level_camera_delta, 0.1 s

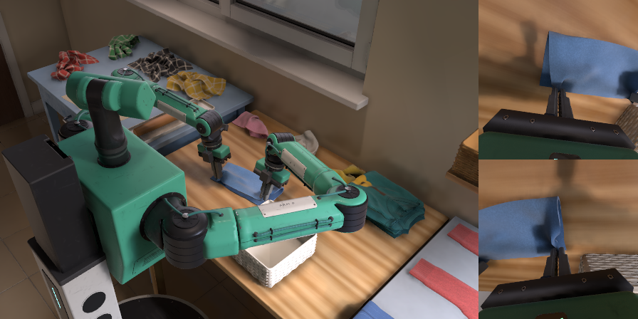R 84 1073 1155, -22 97 -10, 76 11 -64, 4. L -77 1071 1266, 12 99 -9, 79 -15 -59, 3. Base. Camera 1114, 0 62 78, 100 0 0

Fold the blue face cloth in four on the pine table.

R501500500500500500499 L500500506499502498502
